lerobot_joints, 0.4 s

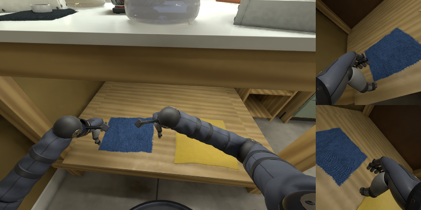R joints 42 32 -53 118 23 -95 59, 509 -114 396, -1 0 -100, 100 -2 -1, 60, tips 15 9 124, 21 84 125, 4 84 126, -13 85 122, -27 87 110. L joints 36 35 -40 114 32 -85 35, 536 153 398, 0 0 -100, -98 22 0, 60, tips 15 -10 124, 21 -84 125, 4 -84 125, -13 -85 122, -28 -87 109. Torso joints 190. Base. Head -14 42. Camera 131 -20 909, 72 -18 -67, -24 -97 0
{"right_j1.pos": 41.9, "right_j2.pos": 31.9, "right_j3.pos": -52.8, "right_j4.pos": 118.3, "right_j5.pos": 22.7, "right_j6.pos": -95.2, "right_j7.pos": 59.1, "right_grip.pos": 62, "right_thumb_x.pos": 15.0, "right_thumb_y.pos": 9.1, "right_thumb_z.pos": 124.5, "right_index_x.pos": 21.1, "right_index_y.pos": 84.0, "right_index_z.pos": 125.2, "right_middle_x.pos": 4.2, "right_middle_y.pos": 84.1, "right_middle_z.pos": 125.5, "right_ring_x.pos": -12.8, "right_ring_y.pos": 85.0, "right_ring_z.pos": 121.9, "right_little_x.pos": -27.3, "right_little_y.pos": 86.7, "right_little_z.pos": 109.5, "left_j1.pos": 36.5, "left_j2.pos": 35.2, "left_j3.pos": -40.0, "left_j4.pos": 114.0, "left_j5.pos": 31.6, "left_j6.pos": -84.6, "left_j7.pos": 35.2, "left_grip.pos": 62, "left_thumb_x.pos": 15.2, "left_thumb_y.pos": -9.6, "left_thumb_z.pos": 124.3, "left_index_x.pos": 21.1, "left_index_y.pos": -84.1, "left_index_z.pos": 125.2, "left_middle_x.pos": 3.7, "left_middle_y.pos": -84.3, "left_middle_z.pos": 125.2, "left_ring_x.pos": -12.9, "left_ring_y.pos": -84.8, "left_ring_z.pos": 121.5, "left_little_x.pos": -27.5, "left_little_y.pos": -86.8, "left_little_z.pos": 109.5, "t1.pos": 190.3, "forward.pos": 0.0, "left.pos": 0.0, "turn_left.pos": 0.0, "pan.pos": -13.9, "tilt.pos": 41.9}

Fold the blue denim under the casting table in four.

{"right_j1.pos": 43.3, "right_j2.pos": 25.3, "right_j3.pos": -56.0, "right_j4.pos": 105.1, "right_j5.pos": 17.1, "right_j6.pos": -90.5, "right_j7.pos": 61.4, "right_grip.pos": 63, "right_thumb_x.pos": 15.4, "right_thumb_y.pos": 9.1, "right_thumb_z.pos": 124.4, "right_index_x.pos": 21.1, "right_index_y.pos": 84.7, "right_index_z.pos": 125.2, "right_middle_x.pos": 4.3, "right_middle_y.pos": 84.8, "right_middle_z.pos": 125.5, "right_ring_x.pos": -12.8, "right_ring_y.pos": 85.2, "right_ring_z.pos": 121.9, "right_little_x.pos": -27.3, "right_little_y.pos": 86.1, "right_little_z.pos": 109.5, "left_j1.pos": 39.3, "left_j2.pos": 30.6, "left_j3.pos": -41.9, "left_j4.pos": 98.2, "left_j5.pos": 31.7, "left_j6.pos": -74.7, "left_j7.pos": 27.5, "left_grip.pos": 63, "left_thumb_x.pos": 15.4, "left_thumb_y.pos": -8.9, "left_thumb_z.pos": 124.2, "left_index_x.pos": 21.1, "left_index_y.pos": -84.3, "left_index_z.pos": 125.2, "left_middle_x.pos": 3.7, "left_middle_y.pos": -84.5, "left_middle_z.pos": 125.2, "left_ring_x.pos": -12.8, "left_ring_y.pos": -84.9, "left_ring_z.pos": 121.5, "left_little_x.pos": -27.4, "left_little_y.pos": -86.1, "left_little_z.pos": 109.4, "t1.pos": 191.1, "forward.pos": 0.1, "left.pos": 0.0, "turn_left.pos": 0.0, "pan.pos": -14.1, "tilt.pos": 42.0}
